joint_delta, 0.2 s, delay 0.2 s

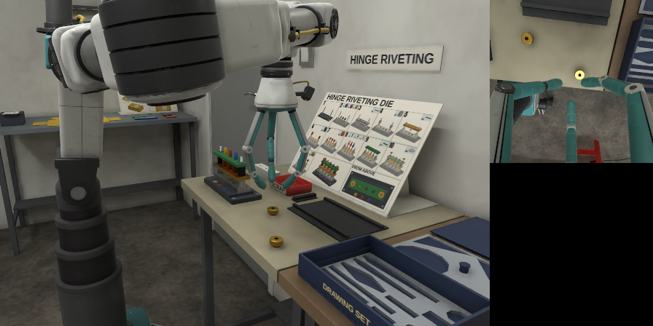R joints 106 86 -92 124 -84 97 -30, 361 -343 131, 0 1 -100, -37 -93 -1, 36, tips 0 -23 198, 22 12 199, -22 12 198. Torso joints 281. Base. Camera 28 -931 356, 40 88 -27, 91 -42 0

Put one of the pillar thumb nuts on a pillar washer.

R406532447497405384464504t500497501i501501501m499501501 B500500500
